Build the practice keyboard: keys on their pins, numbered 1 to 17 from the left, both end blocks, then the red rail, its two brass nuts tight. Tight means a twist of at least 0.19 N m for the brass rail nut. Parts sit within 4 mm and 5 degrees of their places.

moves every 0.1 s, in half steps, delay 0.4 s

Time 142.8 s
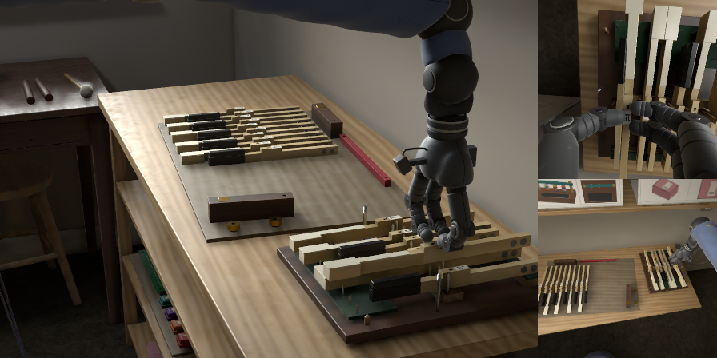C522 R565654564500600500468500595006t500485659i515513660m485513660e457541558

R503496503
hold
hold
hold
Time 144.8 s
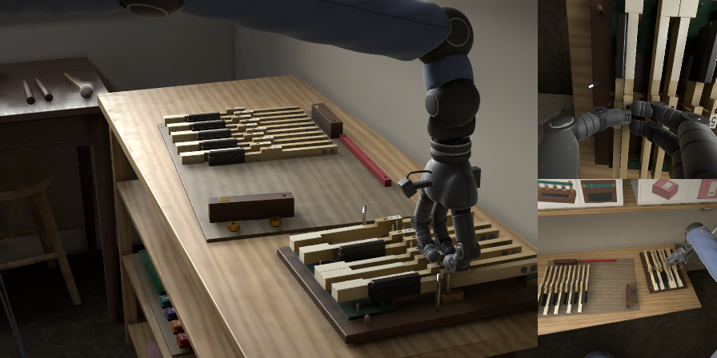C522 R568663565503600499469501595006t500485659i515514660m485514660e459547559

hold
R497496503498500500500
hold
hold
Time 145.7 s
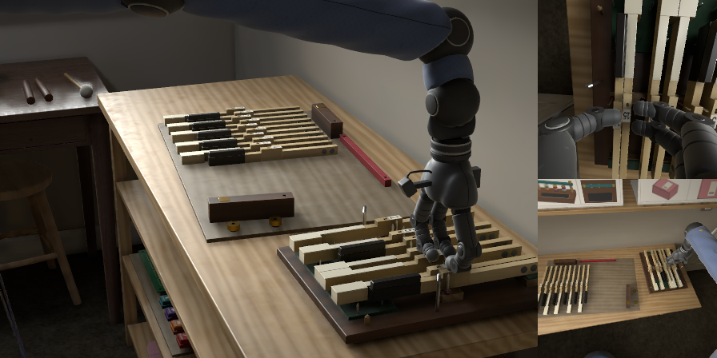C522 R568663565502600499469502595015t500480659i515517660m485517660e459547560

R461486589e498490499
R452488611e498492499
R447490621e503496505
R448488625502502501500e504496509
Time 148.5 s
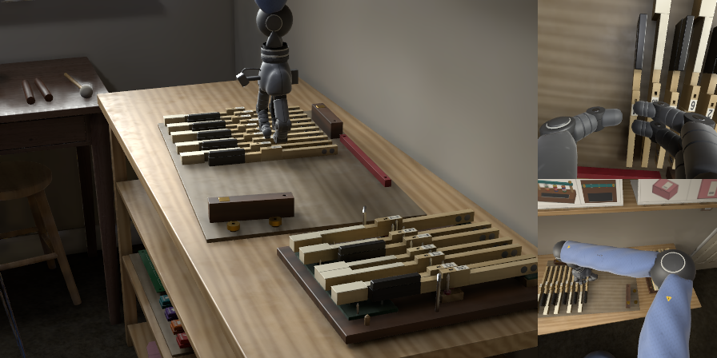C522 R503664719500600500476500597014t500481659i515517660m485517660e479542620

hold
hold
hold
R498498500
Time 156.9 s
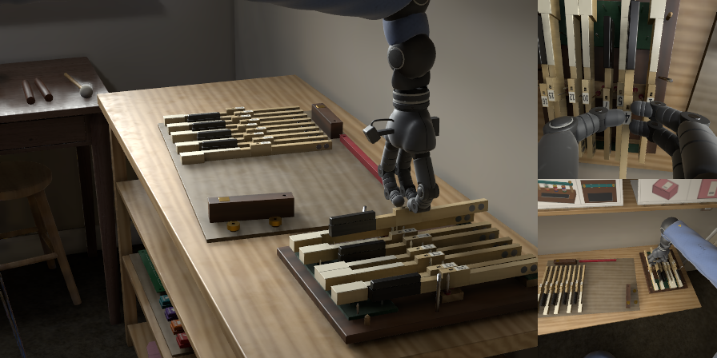C522 R559655602503600497469504595006t500485659i515513660m485513660e460540562

R496502501
R497508503
R496510501
R498512500
R498514500
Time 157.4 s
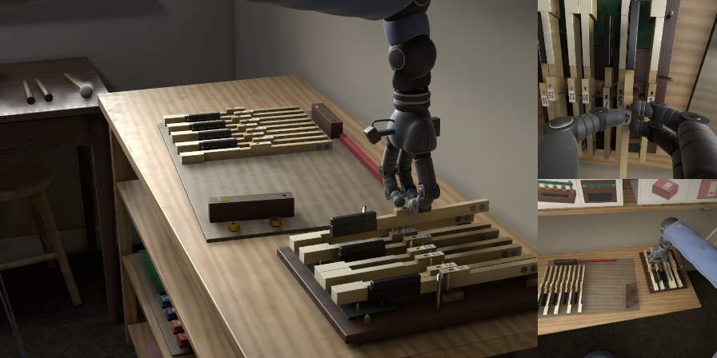C522 R560656602504600497469504595006t500485659i515513660m485513660e460540562

R496516501
R496514501
R496512501
R496510501t500506496i500496498m500495497
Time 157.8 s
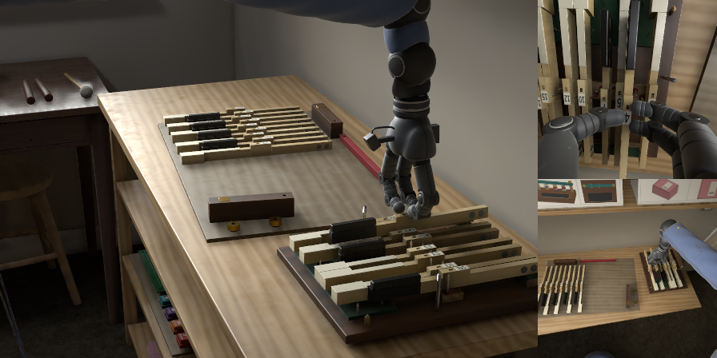C522 R560659602504600497469504595006t500485659i515513660m485513660e460541563

Rt500502499i500499500m500498499
Rt500499500i500501500m500501500
R499494502t500498500i500502500m500503500
Rt500496500i500504500m500504500
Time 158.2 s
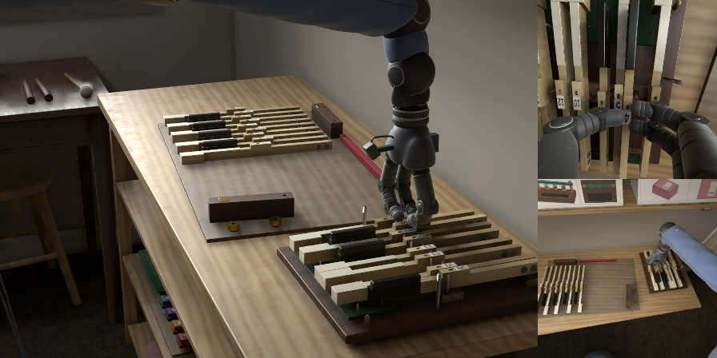C522 R560663602503600497469504595006t500485659i515513660m485513660e461543563

Ri500504500m500504500
Rm500502500
hold
hold
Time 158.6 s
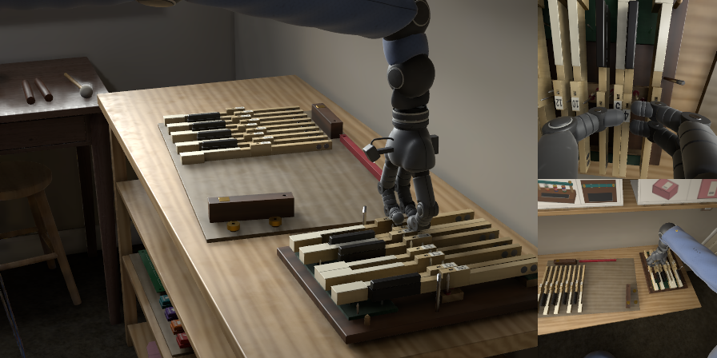C522 R560663602504600497469504595010t500483659i515515660m485516660e461544563

hold
R495484503
R492474510e504492509
R485478529e505488513
R474488550
R462494576
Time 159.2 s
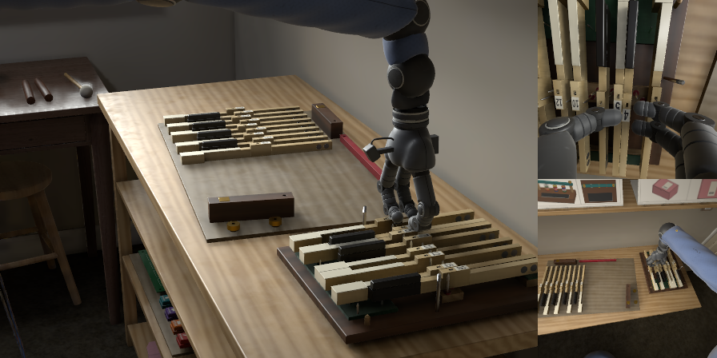C522 R560663602504600497469504595014t500481659i515518660m485517660e461544563

R451500597
R444502610500502502500e518504530
R442500612e519500534
R441500614502502501500e519504534
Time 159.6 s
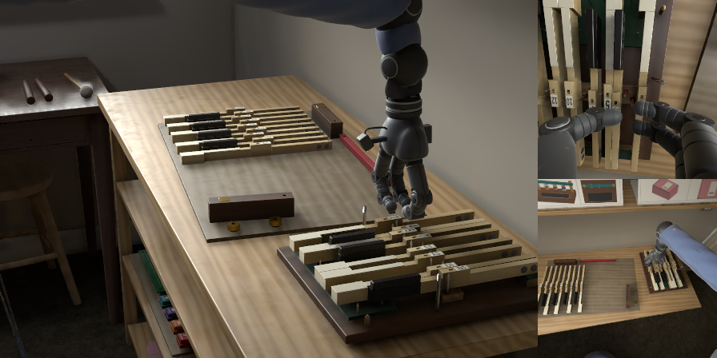C522 R557660608504600497469504595014t500481659i515518660m485517660e460541563

R442502612503504503500e520506538
R443502614503504503500e525508547
R443502614e526508551
R441502616502502501500e524506552
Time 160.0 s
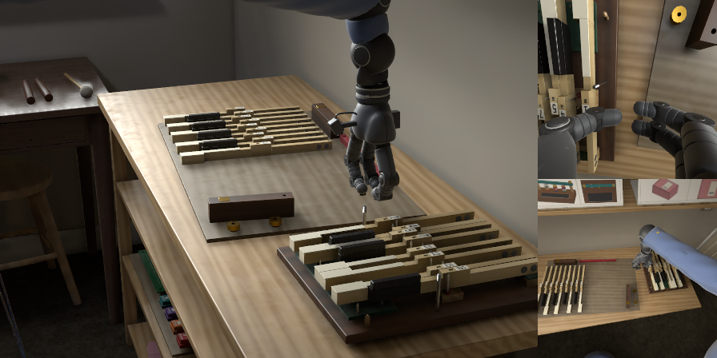C522 R545660631504600496469504595014t500481659i515518660m485517660e463540568

R441502614503504503500e525510558
R442500612e523508558
R444502611502502501500e523506564
R443502614502504501500e524512568
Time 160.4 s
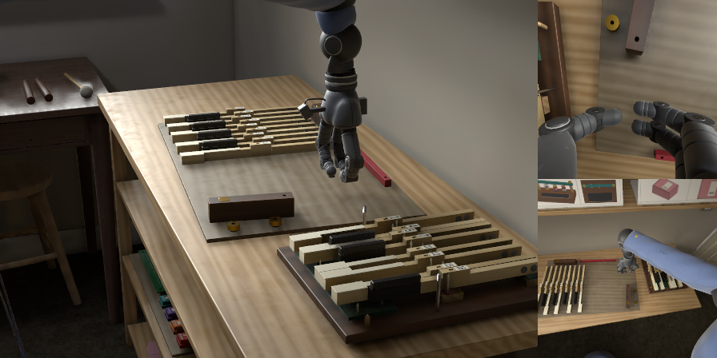C522 R533661656502600497472503596014t500481659i515518660m485517660e467540577

R443500614e523512573
R444500611502502501500e518484586
R443502614e515478591
R444500611502502501500e514496585
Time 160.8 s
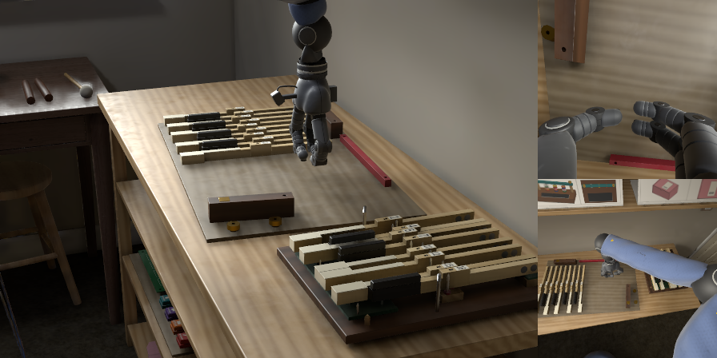C522 R519663684501600499474501597014t500481659i515518660m485517660e474541595

R446502605e512510579
R456500586e509510566
R464500567e506510554
R475504546e503510536
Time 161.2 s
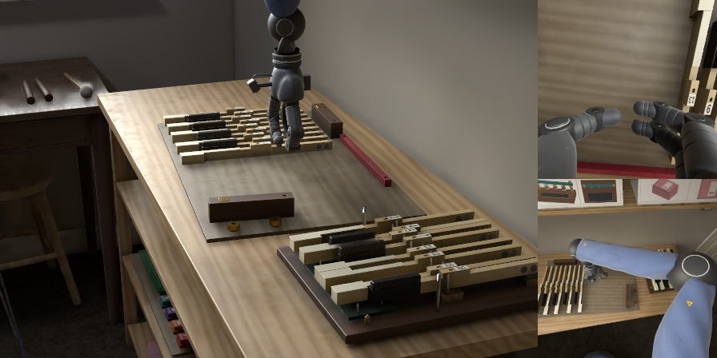C522 R508663706500600499476501597014t500481659i515518660m485517660e477538610

R483506529
R491506515
R495504505
hold
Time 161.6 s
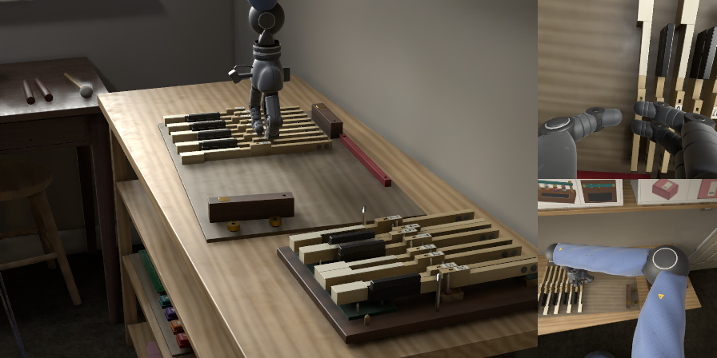C522 R498664725500600500477500597014t500481659i515518660m485517660e479539626

R498498500
hold
hold
hold
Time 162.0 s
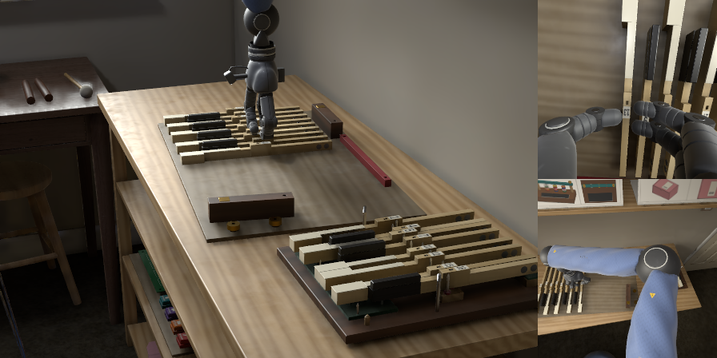C522 R496666729499600500477500597014t500481659i515518660m485517660e479540630

hold
R498498500
hold
R498498500
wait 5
R498500500
R498506500
R496512501
R496516501
R498514500
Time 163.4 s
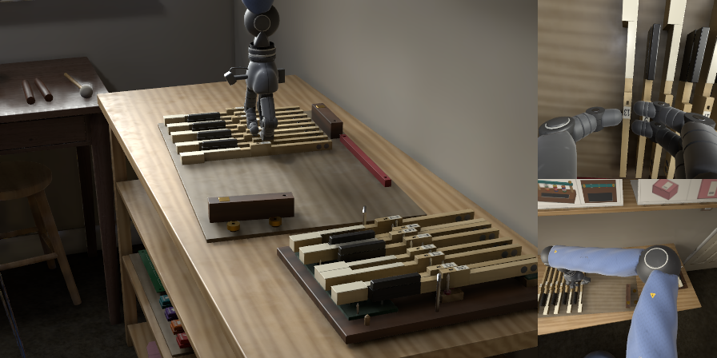C522 R496666729499600500477500597014t500481659i515518660m485517660e479540630

R498508500
hold
hold
Rt500505500i500496500m500496500
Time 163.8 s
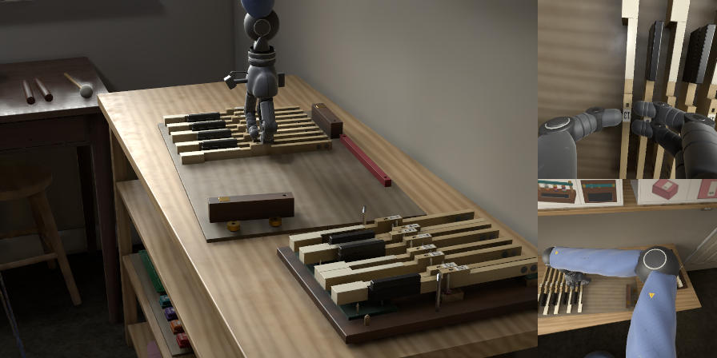C522 R496669729499600500477500597014t500481659i515518660m485517660e480542630

Rt500506500i500495500m500495500
Ri500495500m500495500
Rt500504500i500495500m500495500
Rt500500499i500499499m500499499
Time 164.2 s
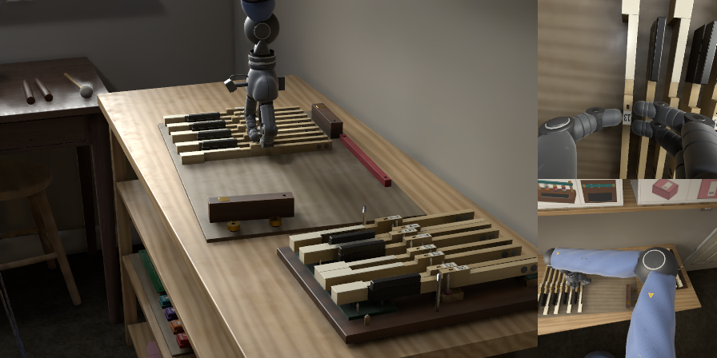C522 R496670729499600500477500597014t500481659i515518660m485517660e480543630

Rt500503497i500497498m500497498
Rt500506495i500495496m500495496
Rt500507496m500494497
Rt500508496i500494497
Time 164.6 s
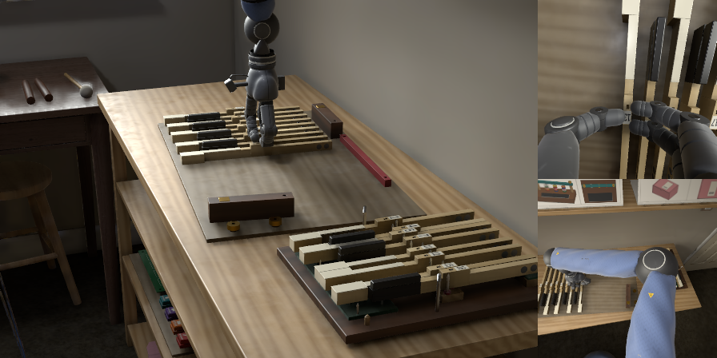C522 R496670729499600500477500597006t500485660i515513661m485513661e480543630

hold
hold
R498488500
R500476498
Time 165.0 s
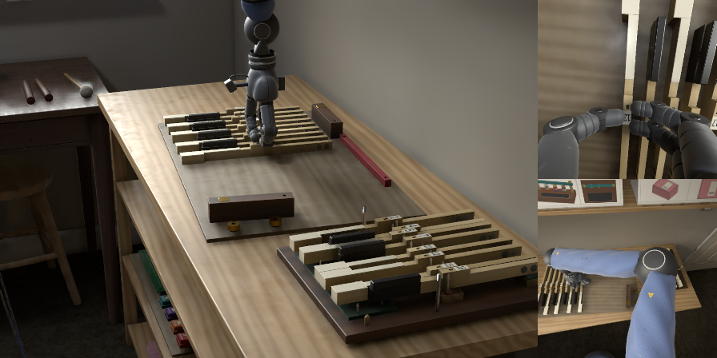C522 R496670729499600500477500597006t500485659i515513660m485513660e480543630

R504466484
R512462466
R525468436e493482442
R535478410e490484422
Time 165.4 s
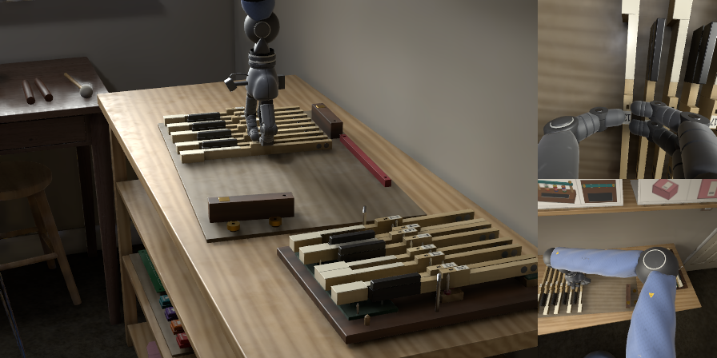C522 R496669729499600500477500597006t500485659i515513660m485513661e480543630

R542482392500498500500e487490408
R549480384e483494401
R546480383500498500500e480496406
R547480385e476490413
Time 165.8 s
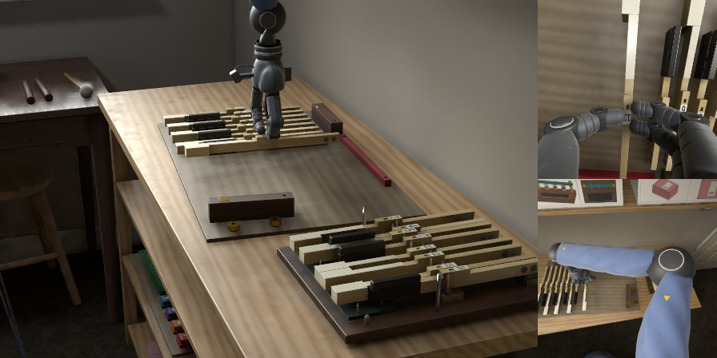C522 R501663718500600500477500597006t500485659i515513660m485513661e478538621

R548480382498498500500e475494418
R546480383498498500500e474498422
R546480383498498499500e473498428
R546480383498498499500e472498433
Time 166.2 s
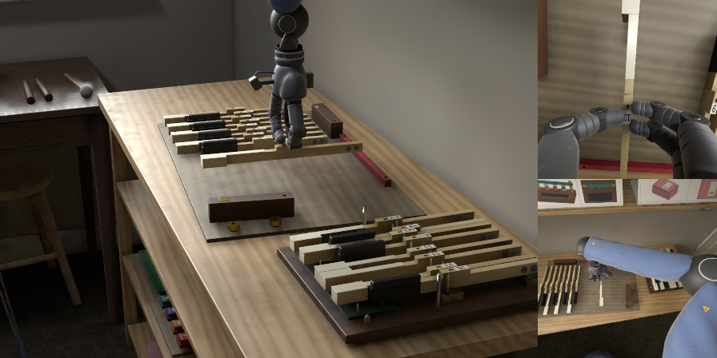C522 R513659689499600501475499597006t500485659i515513660m485513661e473535595

R548478382500496500500e471498437
R546478383e473500445
R546480383498498499500e475500451
R548480382498498499500e476500457
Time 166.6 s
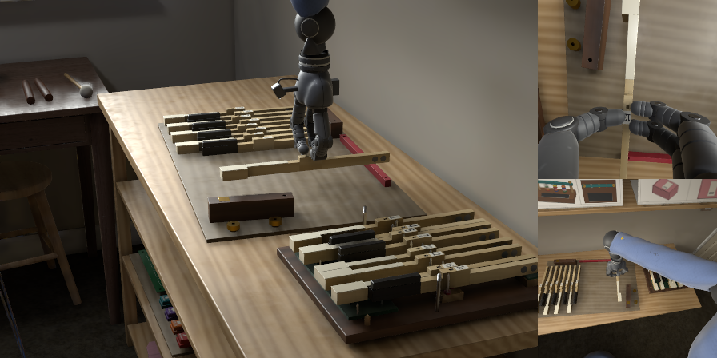C522 R523656666499600501473499596006t500485659i515513660m485513661e468534581

R546480383e477502460
R544484383498498499500e481504468
R546488383498496499500e488508476
R548494382e491510482
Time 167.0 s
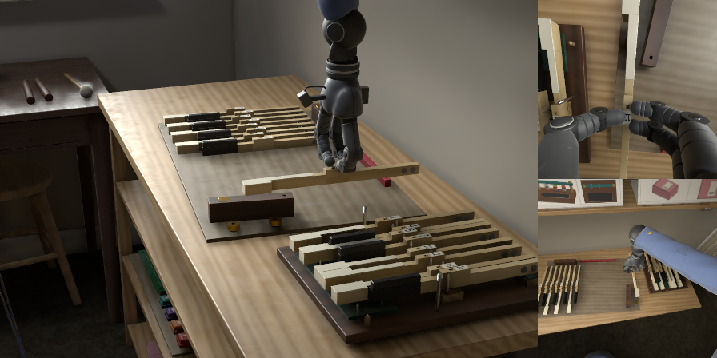C522 R534652639499600501471499596006t500485659i515513660m485513661e461533567

R546500383e495512487
R547502385498498499500e499514494
R545502387e507518504
R542502392e511518510
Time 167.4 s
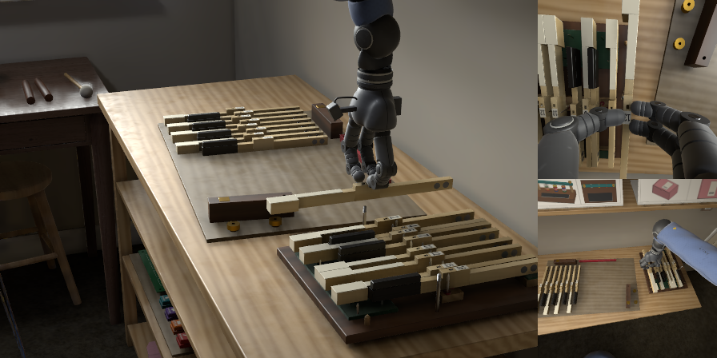C522 R546650609499600501469498595006t500485659i515513660m485513661e455534557

R537502410e514518515
R529500428e515516519
R519504452e515516519
R511506472
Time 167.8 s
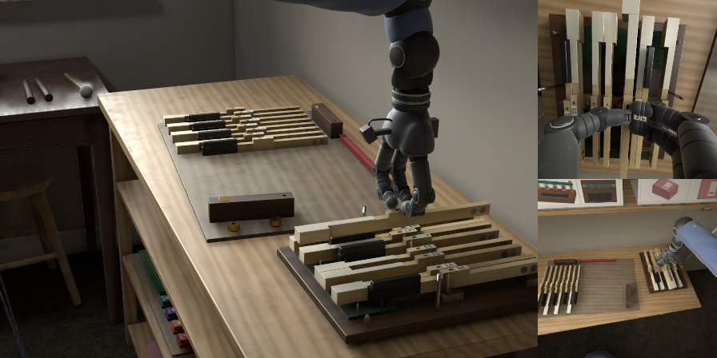C522 R556651586498600501468498595006t500485659i515513660m485513661e455535556

R505506486
R500502494
R498498499
hold
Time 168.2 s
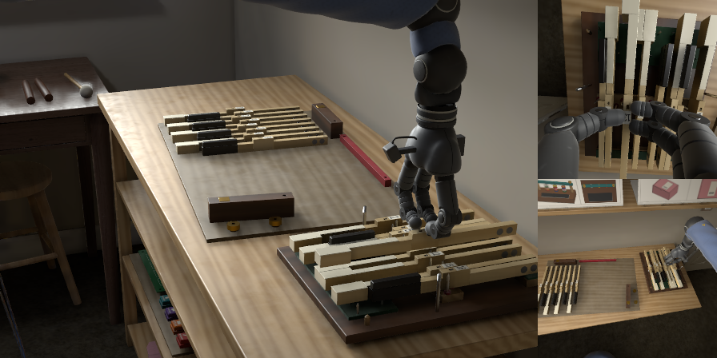C522 R562653571499600501468499595006t500485659i515513660m485513661e457538558

hold
hold
hold
hold
R495494503
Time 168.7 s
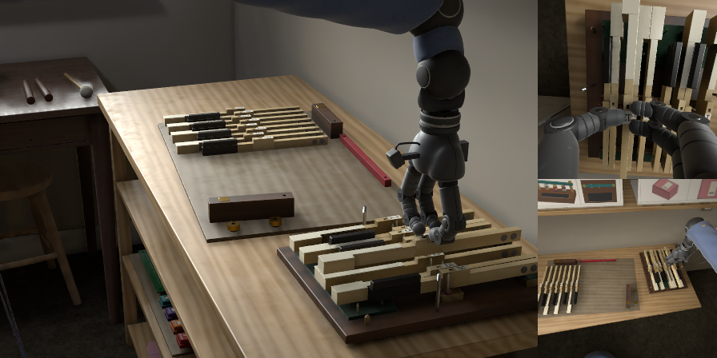C522 R563654570499600500468499595006t500485659i515513660m485513661e457539558

hold
hold
R496496501
hold
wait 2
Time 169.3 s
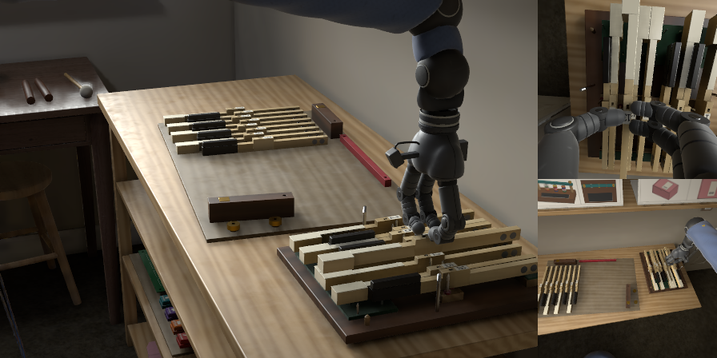C522 R563654570499600500468499595006t500485659i515513660m485513661e457538558

hold
R500496502500500498500
R503498503499500496500
R507500504499502494500
R510500506497502495500
R507500504
R505498503
R500496502
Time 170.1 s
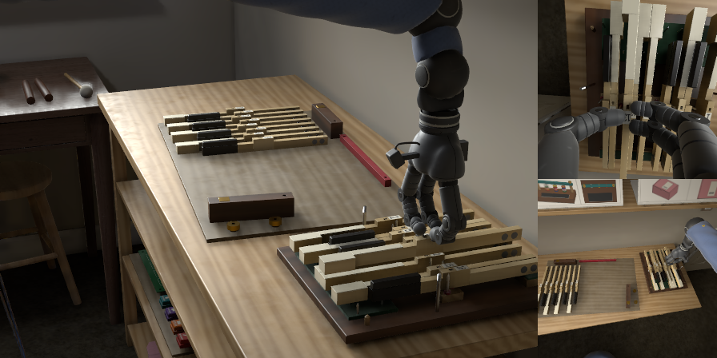C522 R563654570500600500468500595006t500485659i515513660m485513661e457539558

hold
hold
R496496501
R498500500
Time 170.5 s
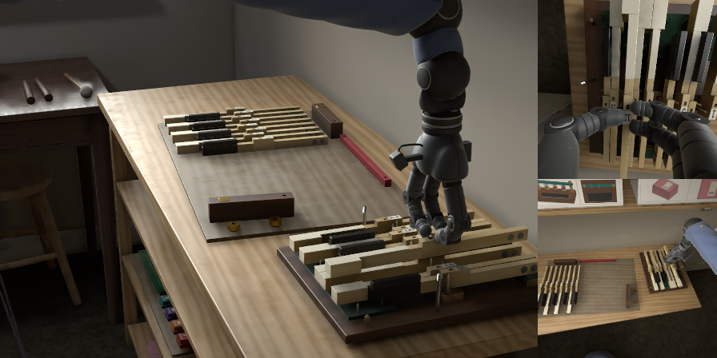C522 R566655571502600498469502595006t500485659i515513660m485513661e458539559

R498502500
R497506503
R497510503
R496512501e510532506
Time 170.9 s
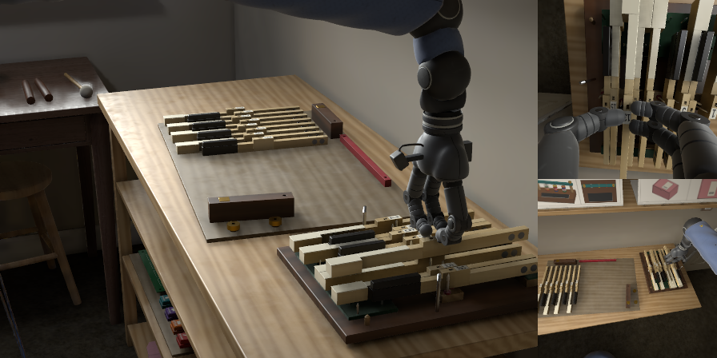C522 R566655571503600498469502595006t500485659i515513660m485513661e458539559

R496512501e509536504
R496516499e508526506
R499514502
R497510503
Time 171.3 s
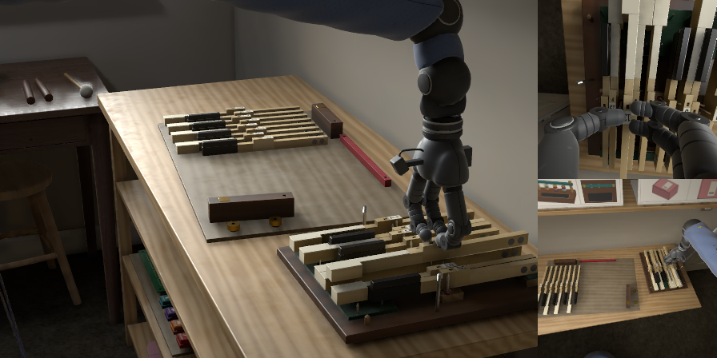C522 R566658571502600498469502595006t500485659i515513660m485513661e458541559

R497506503t500506496i500496498m500495497
R496502501t500502498i500499499m500498499
Rt500499500i500501500m500501500
Rt500498500i500502500m500502500
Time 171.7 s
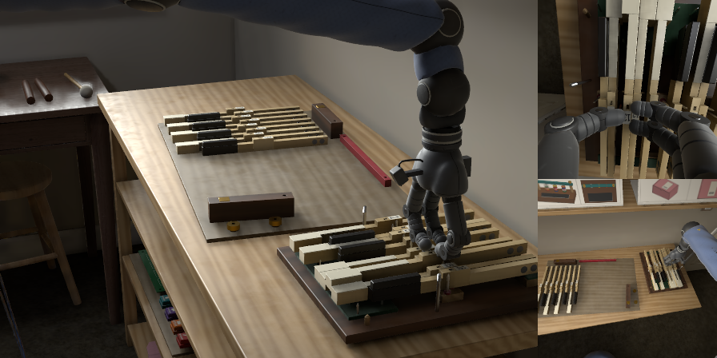C522 R566662571502600498469502595006t500485659i515513660m485513661e458545559

Rt500496500i500504500m500504500
Rt500496500i500504500m500504500
hold
hold
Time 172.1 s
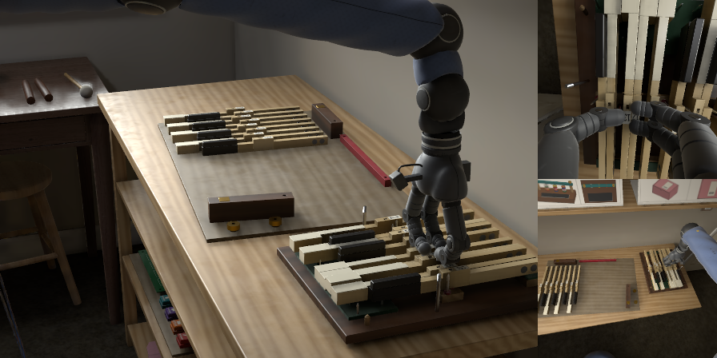C522 R566663571502600498469502595006t500485659i515514660m485513661e458546559

hold
hold
R495482505
R492472510
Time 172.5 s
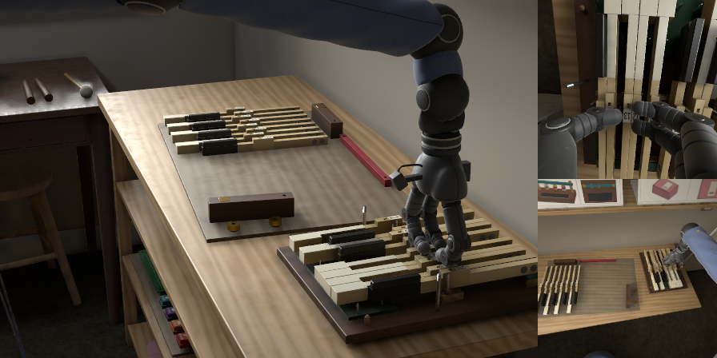C522 R566663571503600498469502595015t500481659i515517660m485518661e458546559

R483474531
R474484558
R465486588
R456488609e504490509
R448488619e507492513
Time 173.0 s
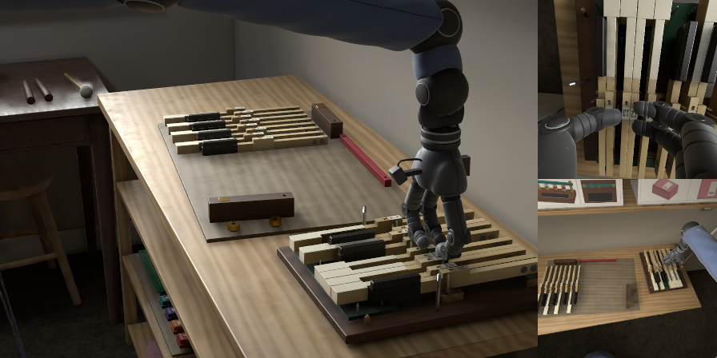C522 R566660572503600499469502595015t500481659i515518660m485518661e458544558

R447490621500502502500e511496518
R447492623e515496525
R450496625502502501500e518498530
R449500623502502501500
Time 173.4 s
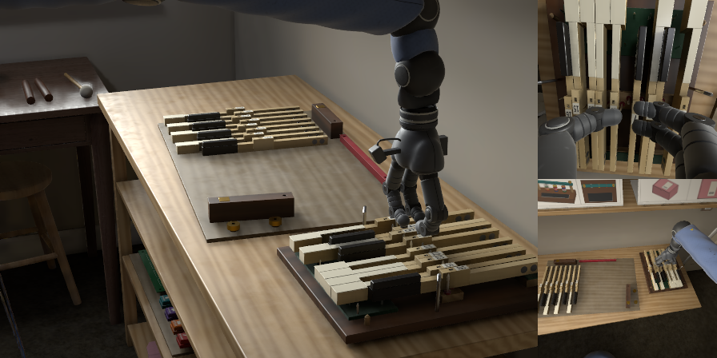C522 R559658590503600498469503595015t500481659i515518660m485518661e456541556

R449502623503502503500
R449504623503502503500e529506548
R449506623502502501500e530506554
R448506625502502501500e529504555
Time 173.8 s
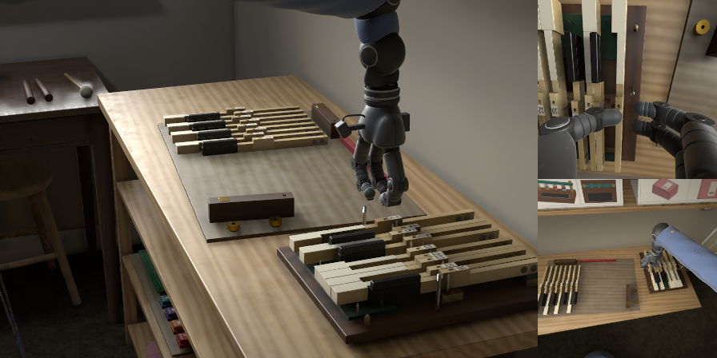C522 R547657617503600498470503595015t500481659i515518660m485518661e458539560

R447504623502502501500e530508560
R449502621502502501500e532510566
R449506623502502501500e531510571
R449504623502502501500e530510575
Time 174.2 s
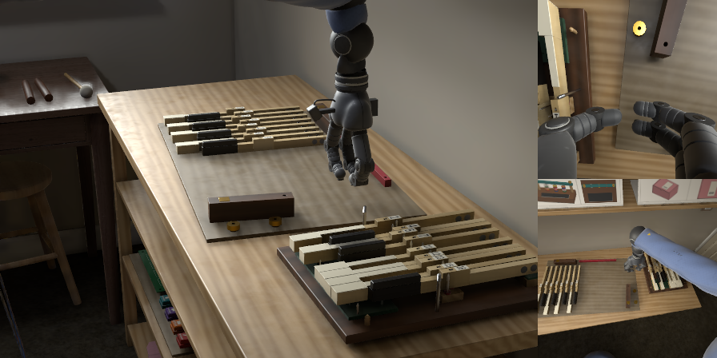C522 R536658644502600499472502596015t500481659i515518660m485518661e464539570

R447504621502502501500e528514577
R447504623502502501500e526510584
R449506623502502501500e522492593
R449504623e518480603
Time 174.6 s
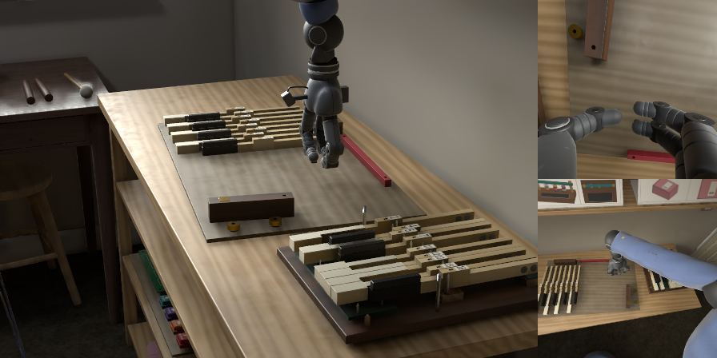C522 R525660671501600499474501596015t500481659i515518660m485518661e470539584

R449502621502502500500e516492601
R449504621e514512595
R451504614e511518592
R459502597e507514583
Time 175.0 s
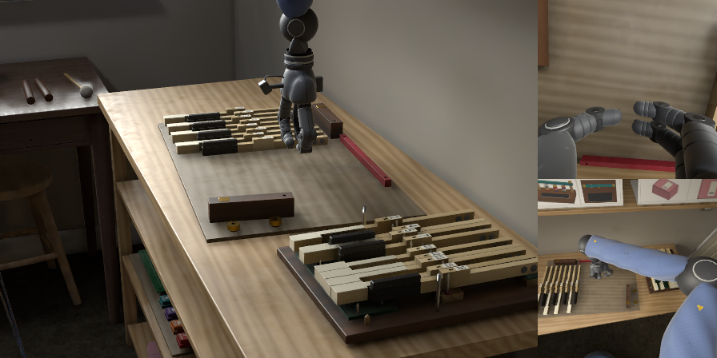C522 R514662698500600500475500597015t500481659i515518660m485518661e476539604

R467504579e503514569
R475506554e502514547
R484506533
R492506517
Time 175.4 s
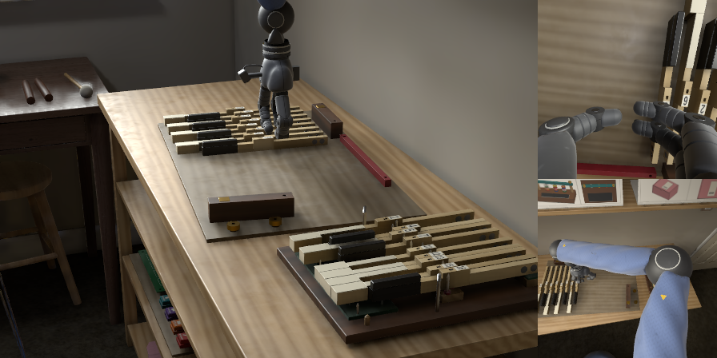C522 R502663727500600500476500597015t500481659i515518660m485518661e479539631

R496506507
hold
hold
hold
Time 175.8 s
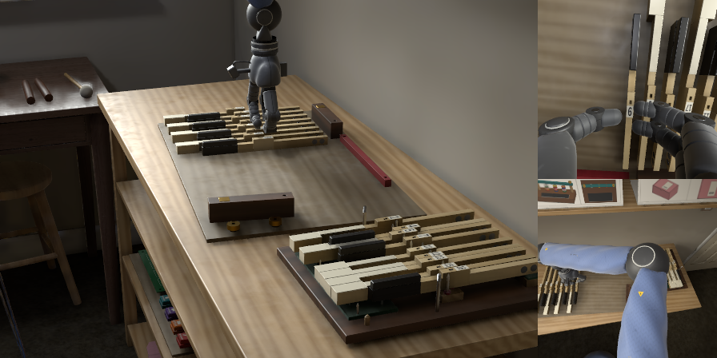C522 R498665737500600500476500597015t500481659i515518660m485518661e479540638

hold
hold
R500498498
hold
R498498500
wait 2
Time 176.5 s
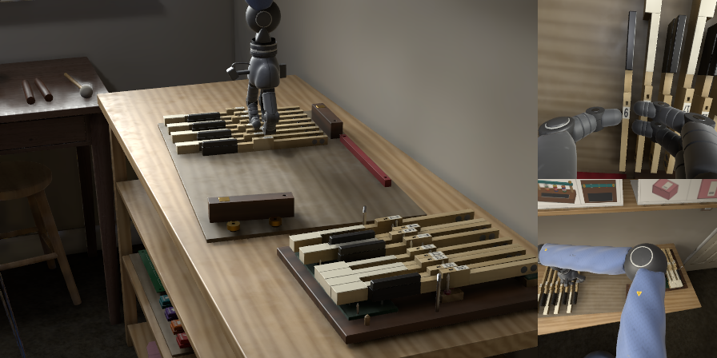C522 R497666738500600501476499597015t500481659i515518660m485518661e479541638

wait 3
R498502500
R496506501
R496512501
R496516501
R499514502
